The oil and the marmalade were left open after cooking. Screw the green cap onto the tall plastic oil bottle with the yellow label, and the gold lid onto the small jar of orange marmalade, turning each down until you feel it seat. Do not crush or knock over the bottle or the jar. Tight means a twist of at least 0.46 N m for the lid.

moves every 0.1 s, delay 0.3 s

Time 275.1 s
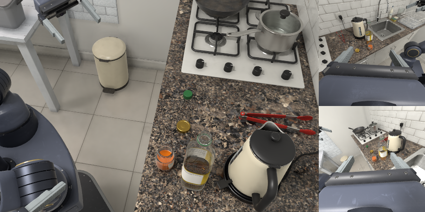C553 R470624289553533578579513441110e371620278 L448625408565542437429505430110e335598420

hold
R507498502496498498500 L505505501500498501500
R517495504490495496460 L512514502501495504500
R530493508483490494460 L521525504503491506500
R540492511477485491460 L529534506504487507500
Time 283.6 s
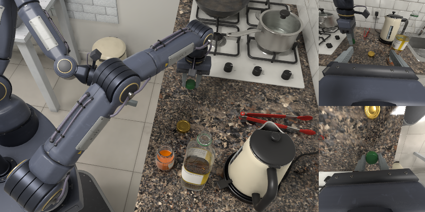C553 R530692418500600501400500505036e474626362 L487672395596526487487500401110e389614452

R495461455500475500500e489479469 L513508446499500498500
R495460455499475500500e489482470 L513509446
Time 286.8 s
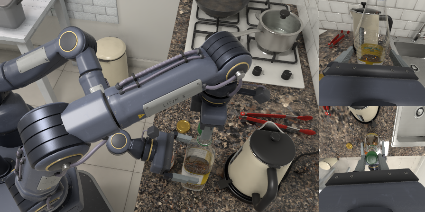C553 R528642340500600500489500401036e457598309 L531684339597521487487500401110e440640410

L499498500
L499498500500500499495
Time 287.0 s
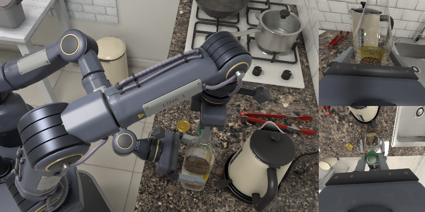C553 R528642340500600500489500401036e457598309 L535684339597521487487500401110e441642409

hold
L498499500500500500495
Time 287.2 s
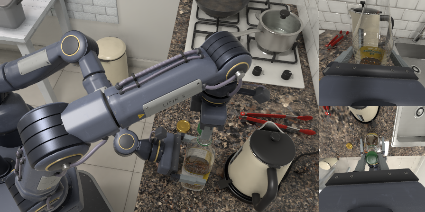C553 R528642340500600500489500401036e457598309 L535685339597521487487500401110e441642409

hold
hold
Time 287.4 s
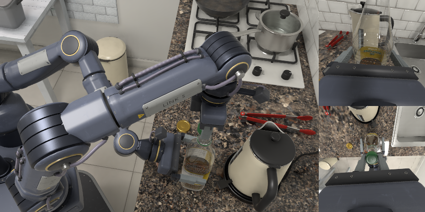C553 R528642340500600500489500401036e457598309 L535684339597521487487500401110e441642409

L499499501500500500495
hold
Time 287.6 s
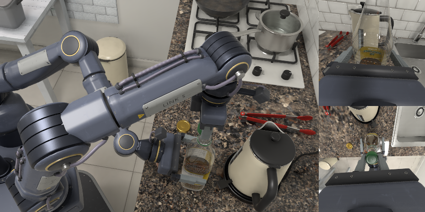C553 R528642340500600500489500401036e457598309 L535684339597521487487500401109e441642409

L499499501500500500495
hold
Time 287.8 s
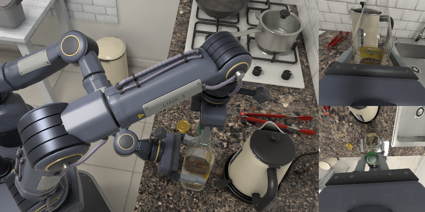C553 R528642340500600500489500401036e457598309 L535684339597521487487500401105e441642409

L498499500500500500495
hold
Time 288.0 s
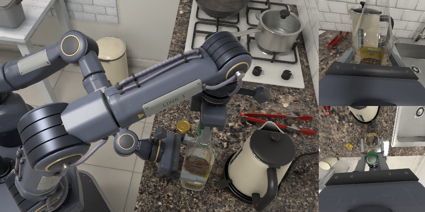C553 R528642340500600500489500401036e457598309 L535684339597521487487500401100e441642409

L498499500500500500495
hold
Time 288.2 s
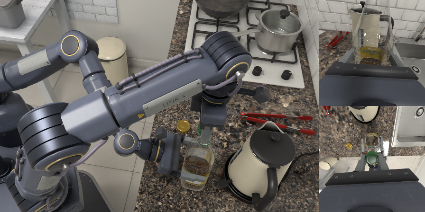C553 R528642340500600500489500401036e457598309 L535684339597521487487500401095e441642409

L499499500500500499495
hold
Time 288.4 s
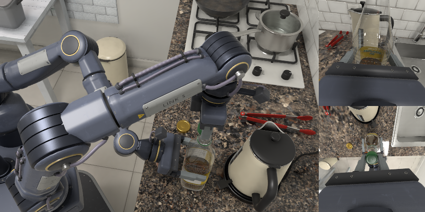C553 R528642340500600500489500401036e457598309 L535684339597521487487500401090e441642409

L499499500499500500495
hold
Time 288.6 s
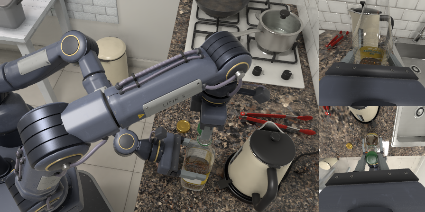C553 R528642340500600500489500401036e457598309 L535684339597521487487500401085e441642409

L498499500500500500495
hold
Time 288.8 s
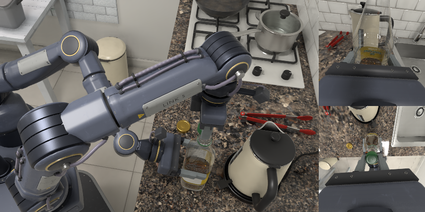C553 R528642340500600500489500401036e457598309 L535684339597521487487500401080e441642409

L498499501500500500495
hold
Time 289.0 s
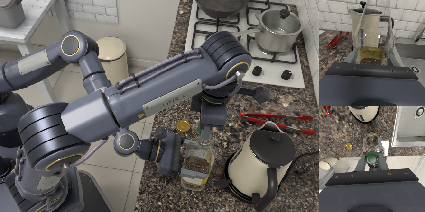C553 R528642340500600500489500401036e457598309 L535684339597521487487500401078e441642409

hold
R500504499 L498499500500500500504
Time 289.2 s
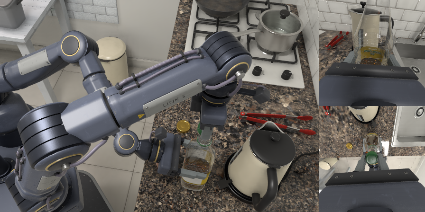C553 R528642340500600500489500401036e457598309 L535684339597521487487500401078e441642409

R502508498
R502510499
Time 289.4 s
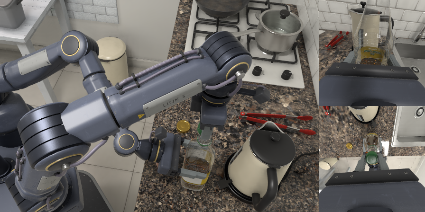C553 R528642340500600500489500401036e457598309 L535684339597521487487500401077e441642409

R500509500
R499507500
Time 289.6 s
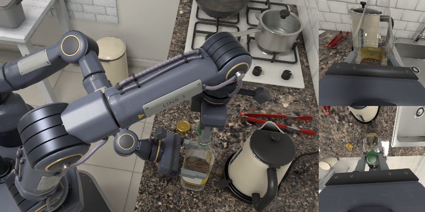C553 R528643340500600500489500401036e458598309 L535684339597521487487500401077e441642409

R498504500
R498501500
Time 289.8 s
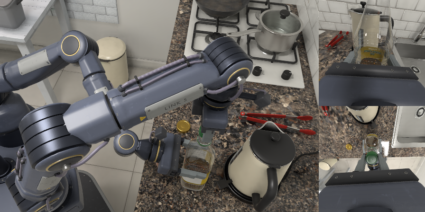C553 R529645340500600500489500401036e458599309 L535684339597521487487500401077e441642409

hold
hold
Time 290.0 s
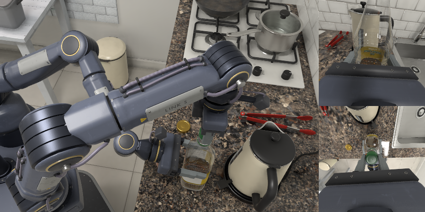C553 R530647339500600500489500401036e458599309 L535684339597521487487500401077e441642409

hold
hold
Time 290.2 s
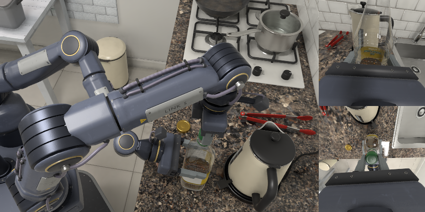C553 R529648339500600500489500401036e458599308 L535684339597521487487500401077e441642409

R497499502
hold
hold
